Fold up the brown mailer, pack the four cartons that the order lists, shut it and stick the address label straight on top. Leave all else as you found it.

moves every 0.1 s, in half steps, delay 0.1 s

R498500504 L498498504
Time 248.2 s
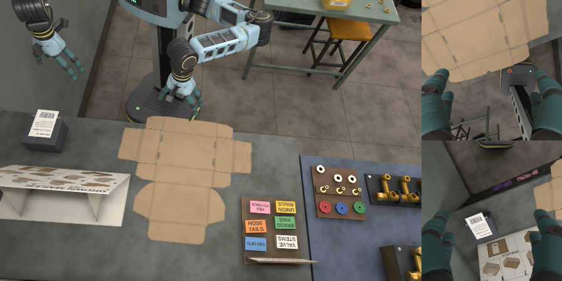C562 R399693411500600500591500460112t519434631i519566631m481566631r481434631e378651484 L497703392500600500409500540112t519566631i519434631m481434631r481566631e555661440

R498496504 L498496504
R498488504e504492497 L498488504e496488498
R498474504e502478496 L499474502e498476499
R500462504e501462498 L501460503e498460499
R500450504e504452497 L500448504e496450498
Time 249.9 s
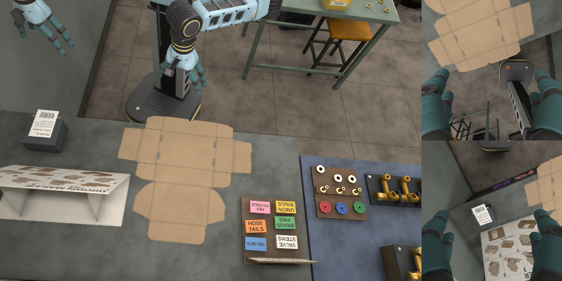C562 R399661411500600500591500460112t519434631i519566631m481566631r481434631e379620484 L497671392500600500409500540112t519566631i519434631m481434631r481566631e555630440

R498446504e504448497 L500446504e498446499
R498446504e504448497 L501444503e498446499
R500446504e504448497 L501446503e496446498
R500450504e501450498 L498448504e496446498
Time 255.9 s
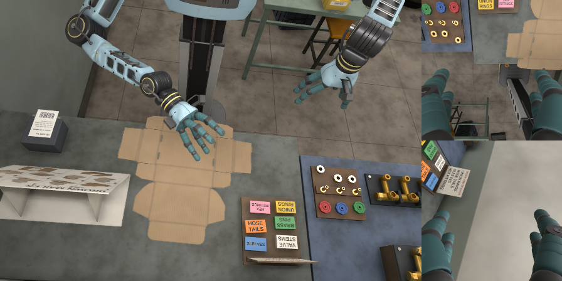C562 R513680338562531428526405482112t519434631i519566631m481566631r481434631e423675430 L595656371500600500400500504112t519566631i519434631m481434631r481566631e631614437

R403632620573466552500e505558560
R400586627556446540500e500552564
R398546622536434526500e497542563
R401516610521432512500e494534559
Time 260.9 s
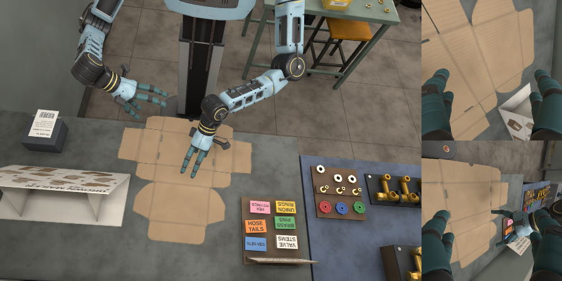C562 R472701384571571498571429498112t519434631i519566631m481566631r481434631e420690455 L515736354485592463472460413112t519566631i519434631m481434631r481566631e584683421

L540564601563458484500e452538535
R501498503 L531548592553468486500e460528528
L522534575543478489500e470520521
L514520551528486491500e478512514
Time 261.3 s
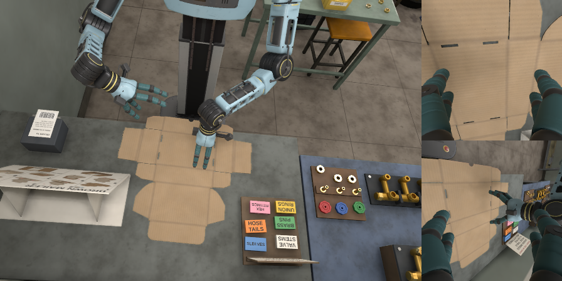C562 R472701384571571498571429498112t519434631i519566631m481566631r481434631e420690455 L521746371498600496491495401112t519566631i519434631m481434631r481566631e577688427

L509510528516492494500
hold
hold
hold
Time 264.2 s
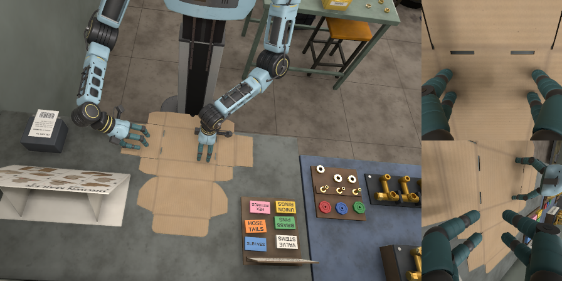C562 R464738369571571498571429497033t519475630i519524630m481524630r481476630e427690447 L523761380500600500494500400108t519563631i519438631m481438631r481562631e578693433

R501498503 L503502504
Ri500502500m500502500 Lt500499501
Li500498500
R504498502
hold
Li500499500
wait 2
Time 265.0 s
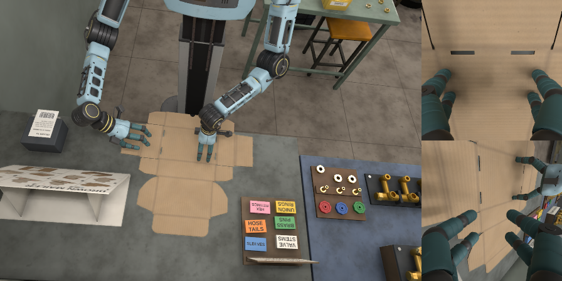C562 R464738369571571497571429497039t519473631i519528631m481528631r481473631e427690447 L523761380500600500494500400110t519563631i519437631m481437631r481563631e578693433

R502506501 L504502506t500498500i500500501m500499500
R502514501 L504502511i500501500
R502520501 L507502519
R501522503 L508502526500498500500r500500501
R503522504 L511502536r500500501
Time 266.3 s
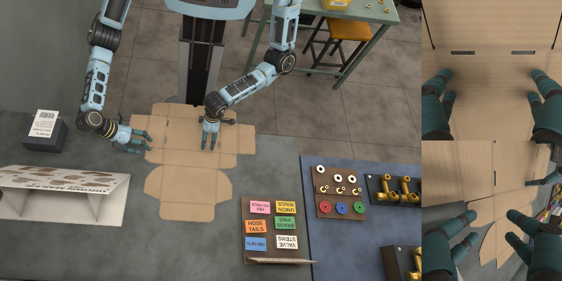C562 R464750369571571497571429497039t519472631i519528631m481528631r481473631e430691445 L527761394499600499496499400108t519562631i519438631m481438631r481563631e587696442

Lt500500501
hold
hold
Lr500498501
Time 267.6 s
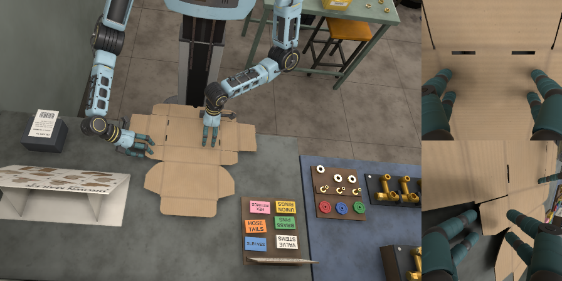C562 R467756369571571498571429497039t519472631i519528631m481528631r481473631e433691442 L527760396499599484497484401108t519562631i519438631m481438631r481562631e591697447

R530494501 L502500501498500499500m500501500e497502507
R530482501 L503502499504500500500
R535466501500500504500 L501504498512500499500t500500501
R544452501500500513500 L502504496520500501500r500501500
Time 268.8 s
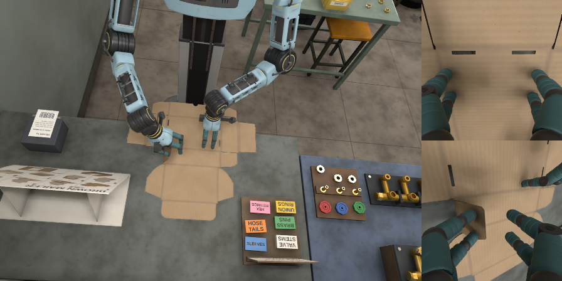C562 R497750368538592499592462496040t519471631i519528631m481528631r481471631e443692439 L527761395500600500497500400108t519562631i519438631m481438631r481562631e587697443

R551552500500500529500r500501499 Lr500500501
R535552501500500522500
R514526502 Lt500499500
R492484503499500502500 Lr500499500
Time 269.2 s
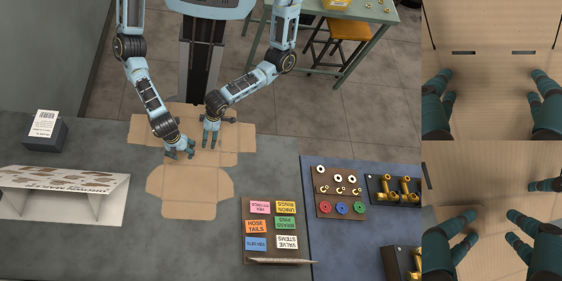C562 R502757368527596499596473496040t519472631i519528631m481528631r481472631e452691435 L527761395499600500497500400108t519562631i519438631m481438631r481562631e587697443

R468446502499500493500 Lt500500499i500500499
R445418503499500484500r500499501 Li500500499
R428410508500500478500 Li500500501
R416410518499500473500 Li500500501
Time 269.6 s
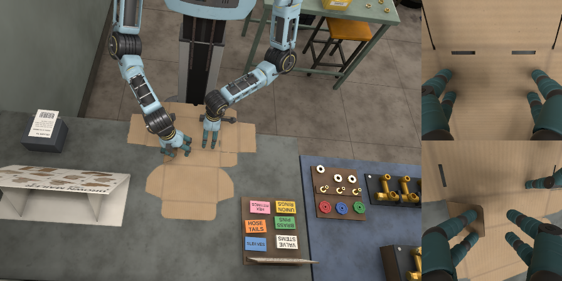C562 R495746368534594499594466496039t519472631i519528631m481528631r481472631e443692438 L527761395499600500497500400108t519562630i519438630m481438631r481562631e587697443

R414428541499498471500
R422452571499498471500e424516586 Lt500500501
R431476598499498473500
R440490613500500476500 Li500501500
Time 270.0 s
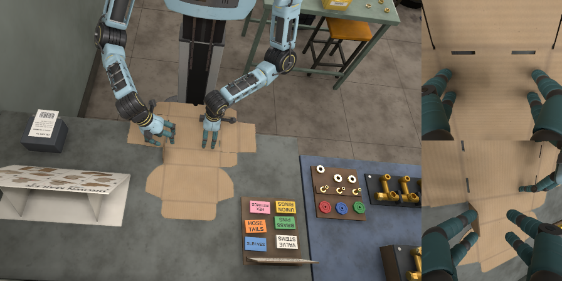C562 R482736378549587498587451497039t519472631i519528631m481528631r481471631e430694451 L527761395500600500497500400108t519562631i519438631m481438631r481562631e587697443

R444498617500498478500
R445502620501498479500
R448508619501498479500
R452520619501500479500e466476623 Lt500499500
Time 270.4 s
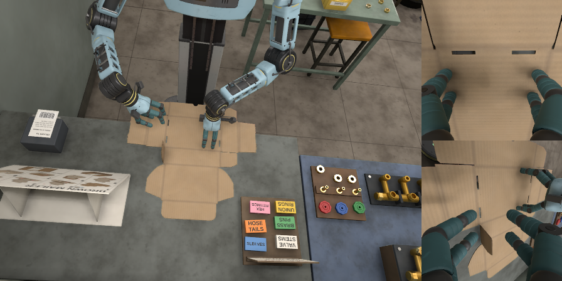C562 R473736397559580497580440497039t519472631i519528631m481528631r481471631e419693472 L527761395500600500497500400108t519562631i519438631m481438631r481562631e587697443

R460536616501500480500e482474618
R467554611500500482500e494476606
R477572600500498487500
R483586587499498488500
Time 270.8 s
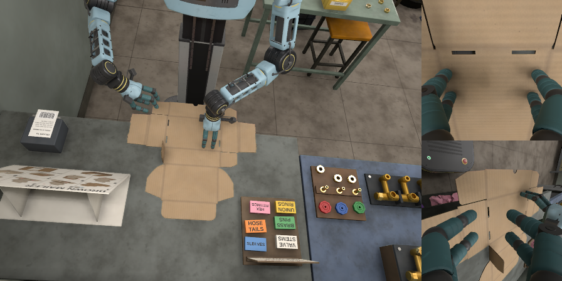C562 R466746418569573497573431497039t519472631i519528631m481528631r481471631e417689491 L527761395500600500497500400108t519562631i519438631m481438631r481562631e587697443

R499594564500500491500 Lt499499500
R521594539
R541566517
R548518505
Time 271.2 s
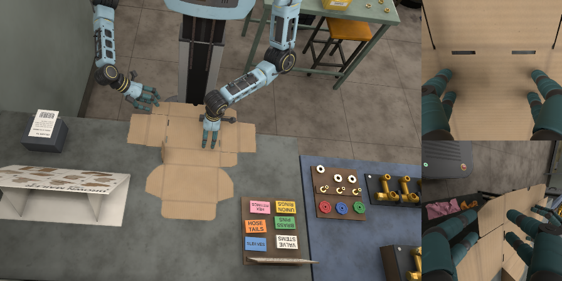C562 R469760424571570497570429497039t519472631i519528631m481528631r481471631e422690495 L527761395500600500497500400108t518562631i519438631m481438631r481562631e587697443

R546472502
R538442500500500504500 Lt500500501r500499500
R538434500500500509500r500501499
R547436500500498518500e501498503 Lt501499501
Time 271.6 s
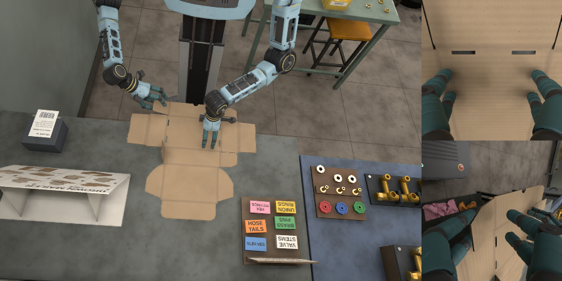C562 R476753424569572497572431497040t519472631i519528631m481528631r481471631e422690496 L527761395500600500497500400108t518562631i519438631m481438631r481562631e587697443

R561446498501498525500
R572460499502500532500
R579476498502500534500r500502500 Lt500499500r500499501
R580492498500500533500
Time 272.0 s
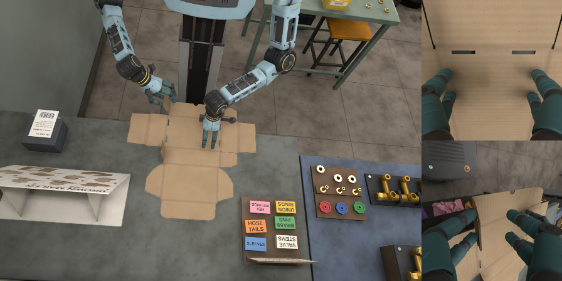C562 R488746423554584499584446497040t519471631i519528631m481528631r481471631e425692494 L527761395500600500496500400108t519562631i519438631m481438631r481562631e587697443

R579508498500500533500
R577524497500500533500e567538461
R568540497500500533500e571534463
R558552499501500531500 Lr500499500
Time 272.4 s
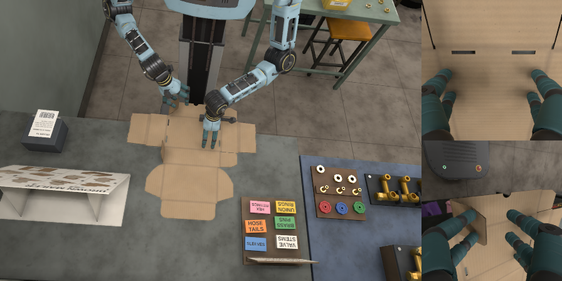C562 R499750423539592499592461497040t519471631i519528631m481528631r481472631e435699487 L527761395500600500496500400108t519562631i519438631m481438631r481562631e587697443

R545552499501500527500
R529542500499500520500
R508510502498500508500r500500501 L500496500
R483466503499500497500r500499500 L501486498
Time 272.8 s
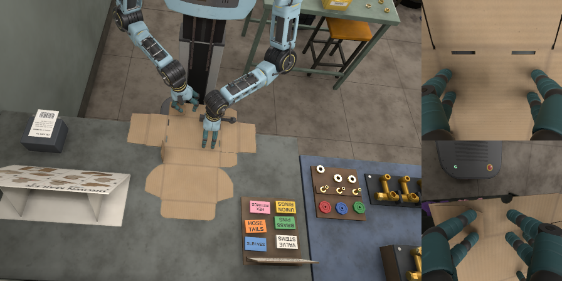C562 R504756422527596499596473497040t519472631i519528631m481528631r481473631e442701483 L527761395500600500496500400108t518562631i519438631m481438631r481562631e587697443

R461432503500500487500 L500476496
R442414506500500482500 L501468494t500500499r500501500
R429412504500500478500e438474533 L500470496t500501500m500499500
R421414507499500475500e436468536 Lt500501500
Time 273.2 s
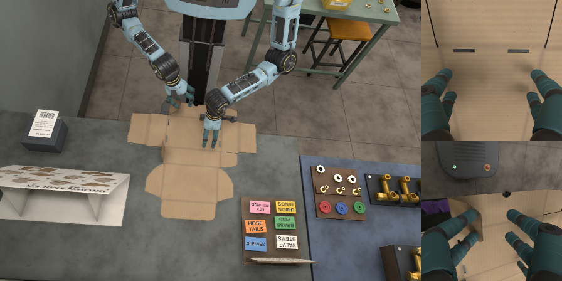C562 R494743423537593499593463496040t519472631i519528631m481528631r481472631e434698487 L528756394500600500497500400108t519562631i519438631m481438631r481562631e587696442

R434430504500500478500
R458456504
R481480502 Lm500501500
hold
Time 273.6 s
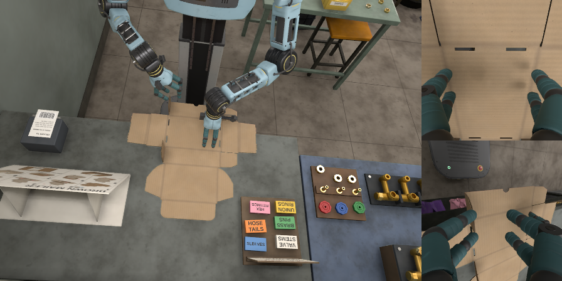C562 R488736423544590498590456496040t519472631i519528631m481528631r481472631e427695491 L527756394500600500497500400108t519562631i519438631m481437631r481563631e587696441

hold
hold
hold
hold
hold
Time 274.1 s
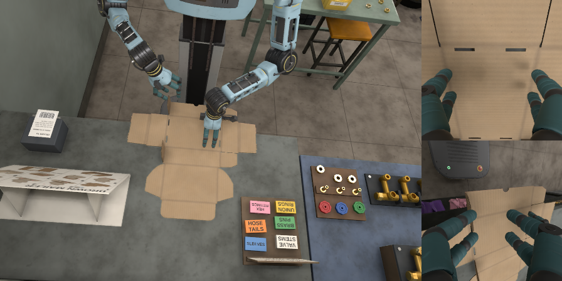C562 R487735423544590498590456496040t519472631i519528631m481528631r481472631e427694491 L527756394500600500497500400108t519562631i519438631m481438631r481563631e587696441

R499502502
hold
hold
hold
R504498491494480504500t500494500i500506500m500506500r500494500 L505478498502494501500t500494500i500506500m500506500r500494500
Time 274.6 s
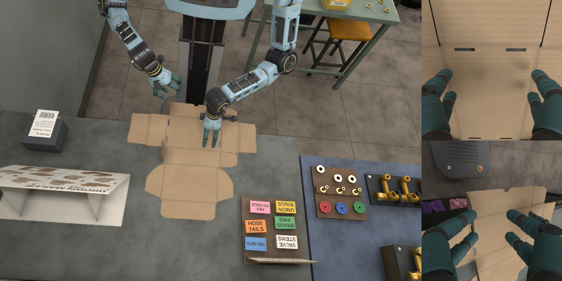C562 R487736423544590499590456496040t519472631i519528631m481528631r481472631e427694491 L528756394500600500497500400108t519562631i519438631m481438631r481563631e587696441

R508498479487460509500t500482500i500518500m500518500r500482500 L512460494505486504500t500488500i500512500m500512500r500488500
R510498469483444512500t500471500i500529500m500529500r500472500 L521454488509472509500t500489500i500512500m500511500r500489500
R511498468481440513500t500476500i500528500m500528500r500472500 L530464483514458513500t500489500i500511500m500511500r500489500
R510498469480438515500t500483499 L534474479517450515500t500489500i500511500m500511500r500489500
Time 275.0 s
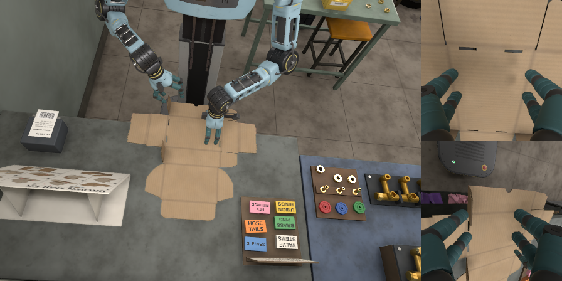C562 R489736419538592502589462525091t519446632i519553632m481553632r481447632e425695480 L530750392495600504511505401082t519549631i519451631m481450631r481551631e589696441

R510498469480438515500e501502432 L536480480518446518500t500489500i500511500m500511500r500489500
R510498469480440515500 L537482478518446518500t500489500i500511500m500511500r500489500
R512498470481440513500 L536486480518444518500t500489500i500511500m500511500r500489500
R512498470482440514500 L537486478519444516500t500490500i500512500m500511500r500489500e502506514
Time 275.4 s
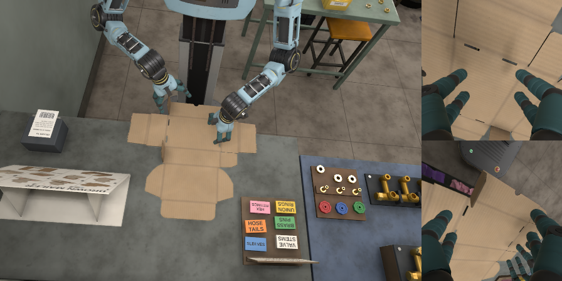C562 R490736414530595503579473555107t519438631i519561631m481561631r481438631e425696469 L535747389484598511537516408059t519537632i519462631m481462631r481539631e592696443

R511500468482440514500 L534488479519444516500t500495500i500505500m500505500r500494500
R511502468482440514500 L534488479517444515500t500496500i500505500m500505500r500495500
R511504468482440514500 L534486479517446515500t500497499i500504499m500504499r500496499
R512508466482438514500 L536486480516446517500t500492498i500511498m500512498r500489498
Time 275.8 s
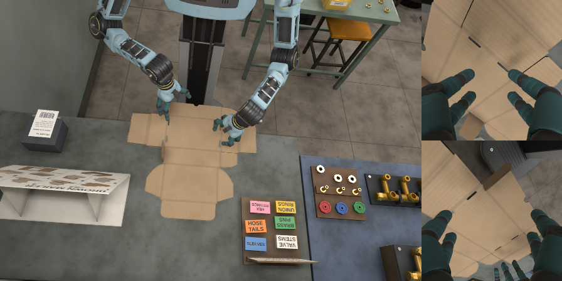C562 R492736408521598502556486582107t519438631i519561631m481561631r481438631e426694458 L541744384470594514562530428043t519529632i519470631m481469632r481531632e592697446

R513516464483440516500 L536488480518444518500t500500499i500501500m500502500r500498500
R514528462487444518500 L536488480518444518500t500502500
R514540460491450518500 L534488479518444518500
R513550464496460518500 L535490477518446518500
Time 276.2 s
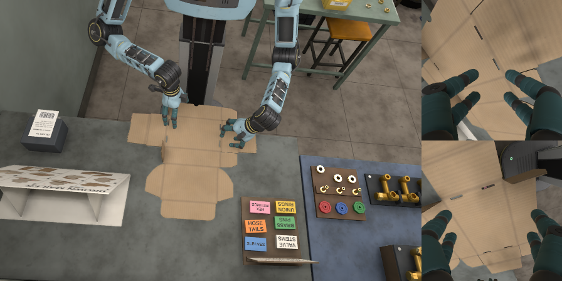C562 R494740402511599499525498597107t519438631i519562631m481562631r481438631e429693449 L547742381456589512578544455038t519527630i519473631m481474631r481527631e593697448

R511558468499468515500 L534494474518446518500
R508564475500478513500 L534504470517450521500
R507568481500484509500e535506488 L534516465516456523500
R504568491 L531528459513468524500
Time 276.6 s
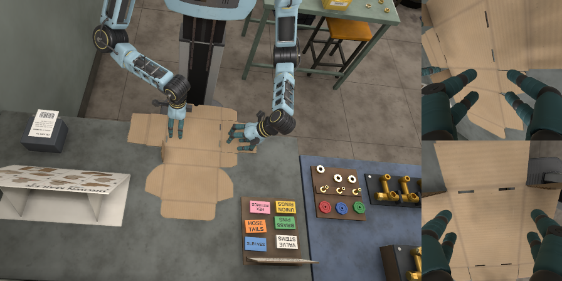C562 R496752396501600501506499600107t519438631i519562631m481562631r481438631e436693443 L553742375442581505580558489040t519528631i519472631m481473631r481528631e592698449

R502564496 L525538457509482524500
R500552500 L518544458503492521500
R499536502 L513542464500496518500
R498520504 L508528475498498513500
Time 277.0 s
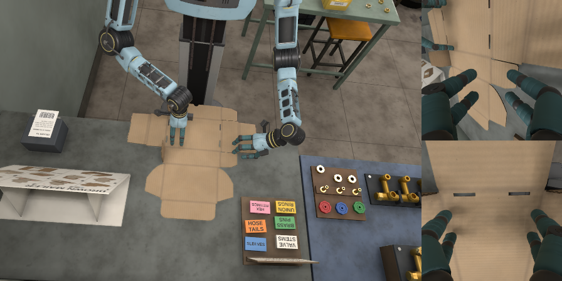C562 R496761395500600501504499600108t519438631i519562631m481562631r481438631e439694444 L557749367431572503572569498040t519528631i519472631m481473631r481528631e591695441

L503514488
hold
Rr500501500
hold
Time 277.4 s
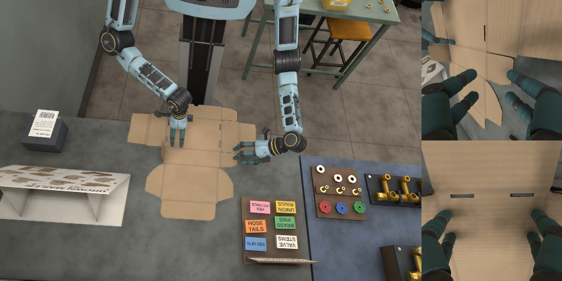C562 R496761395500600500504500600108t519437631i519562631m481562631r481437631e438694444 L557751365429570502570571497040t519528631i519472631m481473631r481528631e590694438

Rt500501501i500501500m500501500
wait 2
L496498503
hold
Rt500501500
hold
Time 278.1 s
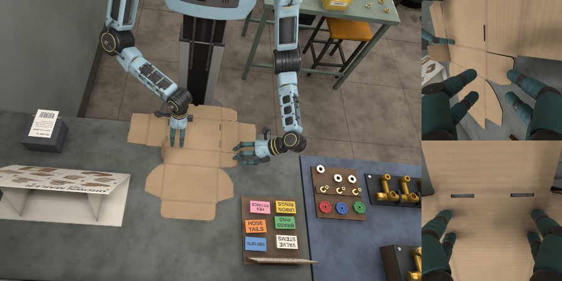C562 R496761395500600500504500600108t519438631i519562631m481562631r481438631e438694444 L557751366429570502570571497040t519528631i519472631m481473631r481528631e590694439

hold
R497506505493500501500i500500499m500500499 L499508502
R497504505486500502500r500501500 L499518502
R497504507479500501500r500501501 L499524502
R498502508478500500500t500501500r500501501 L496524503
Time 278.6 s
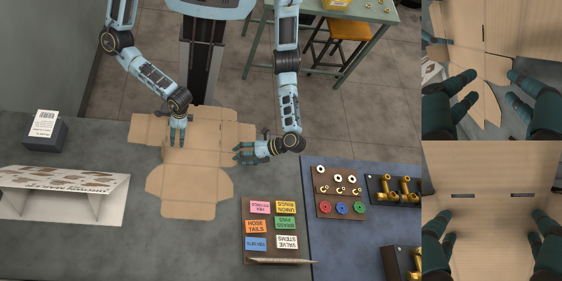C562 R496761395500600494504506600108t519438631i519563630m481563630r481438631e437694446 L557754366429570503570571498040t519528631i519472631m481473631r481528631e590694438

R498502508479500501500m500499501 L488518501
R498502508482500500500i500500501 L479510501
L473504501
Ri500499501m500499501 L471500501
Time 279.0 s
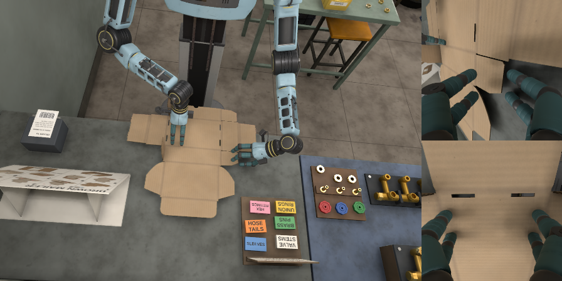C562 R496760395500599484504516599108t519438631i519562631m481562631r481438631e435695448 L554756366429570502570571497040t519528631i519472631m481473631r481528631e588694437

L471494501
R497508501502500501500 L470488503
R497510501511500501500r500501500 L467470504501500494500t500500501
R496510498518500500500 L461454503499500488500
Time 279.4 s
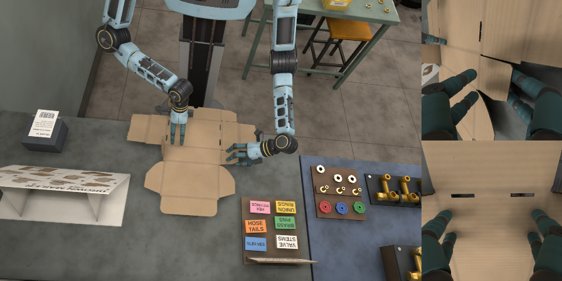C562 R496760395500599485504515599108t519438631i519562631m481562631r481438631e435694448 L550755366429570502570571498040t519529631i519472631m481473631r481528631e587695438

R497512496522500500500t500500501i500499501m500499501 L450448503499500479500
R499512497522500500500 L439452502499500473500t500498500e475510510
R498510499516500499500 L429466504499500469500e466506502
L425478504499500469500
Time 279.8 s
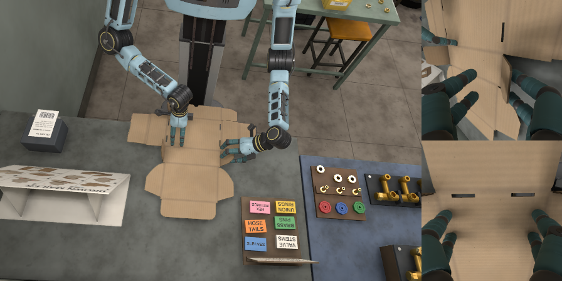C562 R496761395500600499504501600108t519438632i519562631m481563631r481438631e438694444 L541747366441580502580559497041t519529632i519472631m481473631r481529632e583697441

L423494503499500469500t500498499r500498499
L423508503499500469500
Rr500502501 L428524503498500468500
Rt500504501i500493502m500493502r500508502 L435538502497500470500
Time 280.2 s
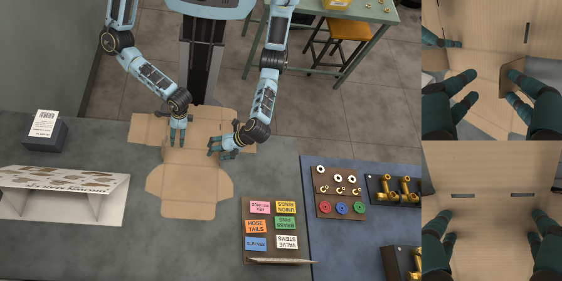C562 R496761395500600500504500600108t519438632i519562631m481562631r481438631e438694444 L528748367457590502590543497040t519528631i519472631m481473631r481528631e576696438

Rt500508502i500487503m500487503r500513503 L444550502499500471500t500499500
Rr500513503 L454554503498500472500
L471546501499500479500r500499500
Rt500505501i500491502m500491502r500509502 L484532501t500501500
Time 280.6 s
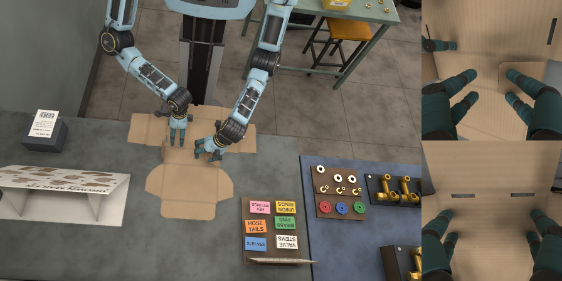C562 R496761395500600499504500600104t519440632i519560632m481560632r481441632e438694444 L520757367472596501596528497039t519527631i519472631m481473631r481528631e569694435

Rt500504501i500493502m500493502r500506502
Rt500502500i500495501m500495501r500504501 L496512503
Rt500501500i500498500m500498500r500502500 Lt500502501r500500501
Rt500501500i500499500m500499500r500501500
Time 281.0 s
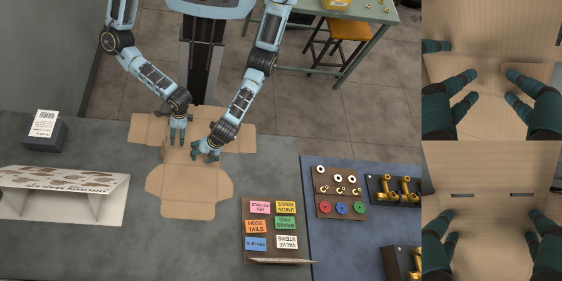C562 R496761395500600500504500600102t519440632i519559632m481559632r481441632e438694444 L520757367475597501597525497038t519527630i519472631m481473631r481527630e567693434

Rt500501500m500499500
Rt500499500i500500501m500500501r500500501 Lt500503502
Ri500501500m500501500r500499500 L501504503501500503500t500497501i500505500m500506500r500496501
L508494502t500496501
L513482502499500502500t500495500i500505500m500506500r500495500
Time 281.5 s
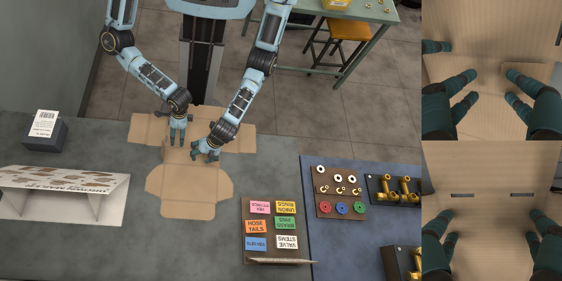C562 R496761395501600500504500600105t519439632i519560632m481560632r481440632e438694444 L520757367475597501597525497034t519525631i519475631m481476631r481525631e568693434

L517472501500500500500t500494500i500505500m500506500r500495500
L523466502499500497500t500494500i500505500m500506500r500495500
L526468501500500496500t500495500i500505500m500506500r500495500
L529474500500500491500t500494500i500505500m500506500r500495500
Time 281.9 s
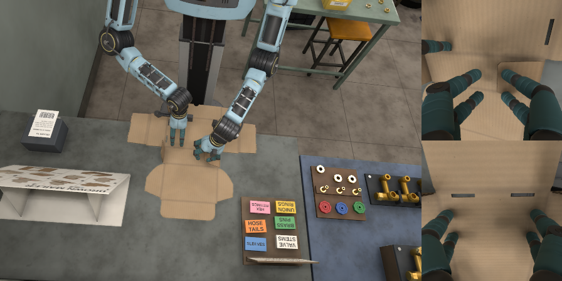C562 R496761395500600499504501600105t519439632i519561632m481560632r481440632e438694444 L523753367476597500597524497023t519519631i519480631m481482631r481520631e571694435

L533480500502500487500t500494500i500505500m500506500r500495500
Rm500501500 L535486501501500485500t500494500i500505500m500506500r500495500
L537490502503500484500t500494500i500505500m500506500r500495500
L538496500506500483500t500494500i500505500m500506500r500495500
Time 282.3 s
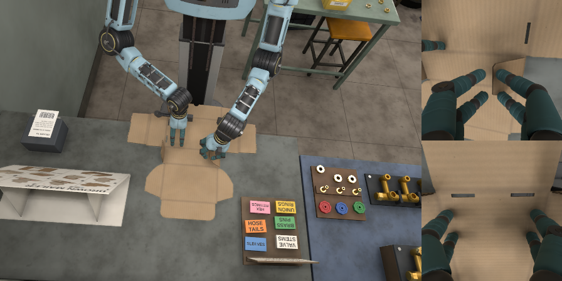C562 R496761395500600499504501600105t519439632i519561632m481560632r481440632e438694444 L529749367483598501598517497010t519511631i519486631m481489631r481515631e573694435

L538500500512500484500t500494500i500505500m500503500r500495500
L538508500518502482500t500501500i500505500m500501499r500495500
Rr500499500 L536512499522502482500i500501500r500495500
L533516500523502484500r500495500
